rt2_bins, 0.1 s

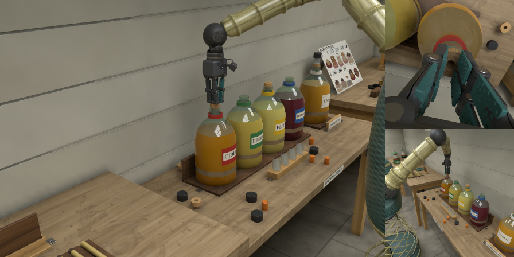R 762 -57 349, 1 1 -100, 11 99 1, 16. Base. Camera 5 1119 770, 55 -75 -36, -81 -58 -3

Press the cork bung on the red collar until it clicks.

0 128 128 125 128 128 128 217 128 128 128
